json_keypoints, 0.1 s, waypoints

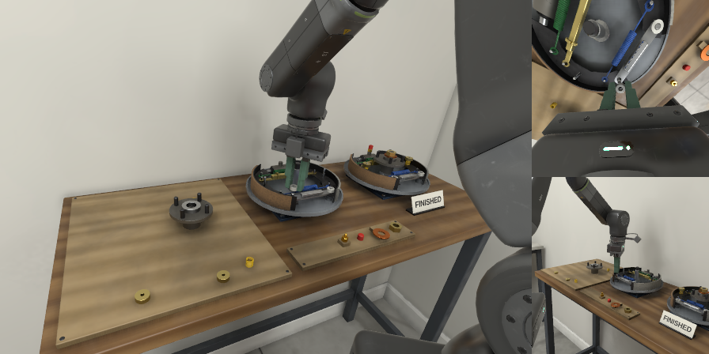R 468 240 86, 0 0 -100, -30 -95 0, 17. Base. Camera -142 242 386, 90 9 -43, 15 -99 9
{"arm": {"points": [468.1, 239.8, 205.7, 473.2, 257.2, 85.7, 462.3, 222.3, 85.8]}, "base": [0.0, 0.0, 0.000]}

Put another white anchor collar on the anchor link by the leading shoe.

{"arm": {"points": [472.1, 240.9, 199.2, 475.6, 250.7, 79.2, 468.9, 231.4, 79.2]}, "base": [0.1, -0.1, -0.001]}
